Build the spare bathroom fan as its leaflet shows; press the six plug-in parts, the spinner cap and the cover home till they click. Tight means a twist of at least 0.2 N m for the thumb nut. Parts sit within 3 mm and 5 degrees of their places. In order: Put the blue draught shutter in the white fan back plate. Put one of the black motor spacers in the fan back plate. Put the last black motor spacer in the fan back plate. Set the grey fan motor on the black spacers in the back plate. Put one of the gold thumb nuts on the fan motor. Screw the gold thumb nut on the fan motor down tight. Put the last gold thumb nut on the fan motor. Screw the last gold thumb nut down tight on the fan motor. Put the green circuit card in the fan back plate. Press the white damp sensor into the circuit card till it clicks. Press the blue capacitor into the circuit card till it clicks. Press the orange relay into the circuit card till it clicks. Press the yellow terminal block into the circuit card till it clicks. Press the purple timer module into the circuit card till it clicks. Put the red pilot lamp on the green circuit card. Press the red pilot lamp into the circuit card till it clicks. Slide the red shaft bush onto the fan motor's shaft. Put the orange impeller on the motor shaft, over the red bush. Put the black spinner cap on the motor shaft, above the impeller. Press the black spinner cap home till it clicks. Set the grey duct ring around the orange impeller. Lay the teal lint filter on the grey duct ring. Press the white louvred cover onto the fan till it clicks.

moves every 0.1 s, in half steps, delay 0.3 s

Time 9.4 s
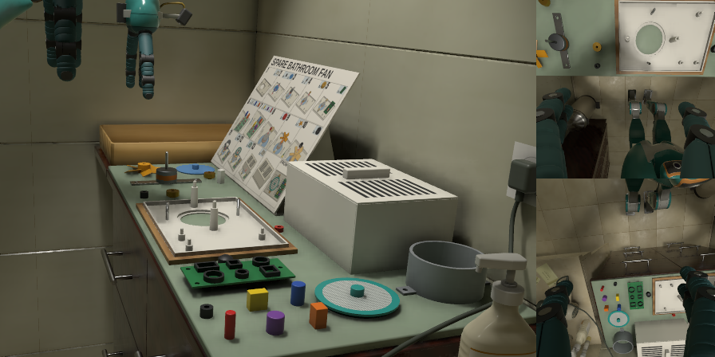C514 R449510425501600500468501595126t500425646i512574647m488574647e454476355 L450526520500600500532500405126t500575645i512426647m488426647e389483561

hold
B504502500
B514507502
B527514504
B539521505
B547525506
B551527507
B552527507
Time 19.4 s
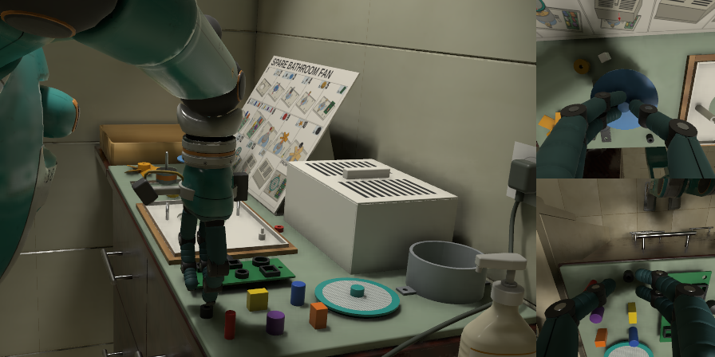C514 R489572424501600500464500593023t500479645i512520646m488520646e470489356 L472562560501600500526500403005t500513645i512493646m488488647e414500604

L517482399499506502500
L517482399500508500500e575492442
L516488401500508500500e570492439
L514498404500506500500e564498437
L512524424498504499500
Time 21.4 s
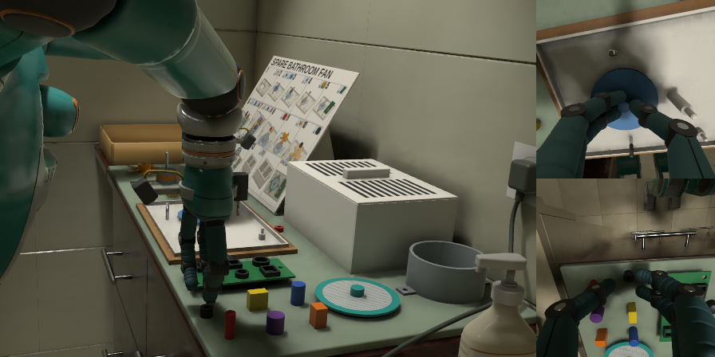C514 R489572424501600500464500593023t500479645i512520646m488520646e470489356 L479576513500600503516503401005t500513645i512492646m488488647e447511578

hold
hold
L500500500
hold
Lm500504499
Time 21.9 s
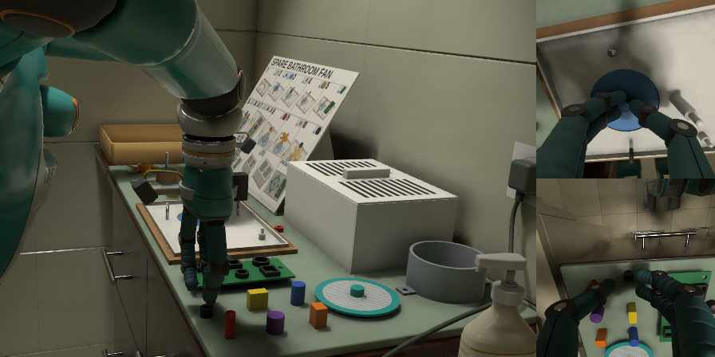C514 R489572424501600500464500593023t500479645i512520646m488520646e470489356 L479578513500600504516504401005t500513645i512492646m488488647e447512578

R502500504 Lt500498500i500501500m500502500
R506500506 Lt500501500i500499500m500499500
Lt500502500i500498500m500498500
Lt500504500i500496500m500497500
Lt500505500i500495500m500496500
Lt500506500i500492500m500496499
L496482502t500505500m500498499
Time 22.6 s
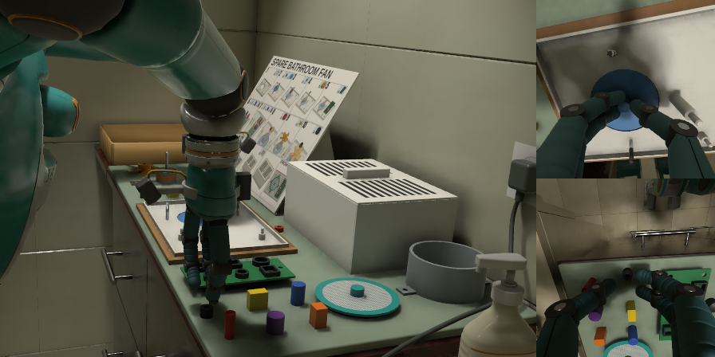C514 R490572424501600500464500593023t500479645i512520646m488520646e471489356 L479578513500600504516504401009t500514645i512491646m488486647e447512578

L491456508t500504500m500499500
L479430520498500499500t500501500
L465420533t500499500
L448434551t500498500
L434462563497500501500
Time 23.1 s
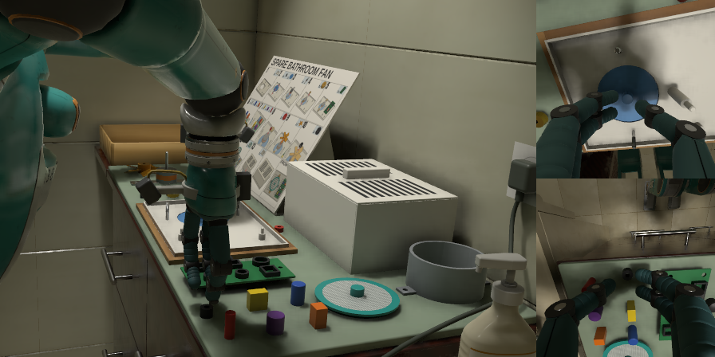C514 R490572424501600500464500593023t500479645i512520646m488520646e471489356 L477569515500600504516503401021t500521645i512483646m488482647e445507581

L425498570
R499500502 L425526570497500501500e414500566
L430544566e414506557
L434550563499500502500e411510550
L445544551499500502500e426508536
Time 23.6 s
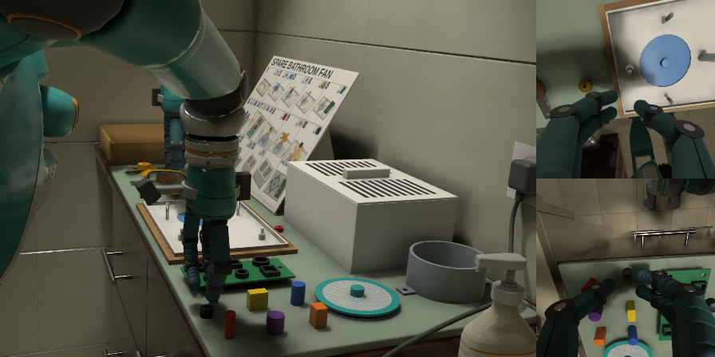C514 R490572424501600500464500593023t500479645i512520646m488520646e471489356 L458564533501600501516501401019t500519645i512483646m488482647e427502598

L461532535
L480518519499500502500
hold
hold
L500514500t500502500i500498500m500498500
